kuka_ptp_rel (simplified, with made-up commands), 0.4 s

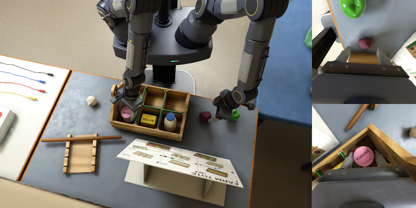R joints -48 62 -40 121 -20 5 84, 418 -148 866, 26 -22 -94, -65 -76 0, 63. L joints 4 41 -18 109 17 37 46, 405 235 883, -8 -33 -94, 97 -23 -1, 81. Torso joints 590. Base. Camera 860 35 1892, -43 -5 -90, -5 100 -3

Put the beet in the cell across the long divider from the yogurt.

R: PTP_REL {A1 -1.06, A2 -3.44, A3 -0.46, A4 0.60, A5 -0.33, A6 2.75, A7 -0.94}
L: PTP_REL {A1 0.61, A2 2.00, A3 0.85, A4 -0.01, A5 0.76, A6 -2.02, A7 -0.52}
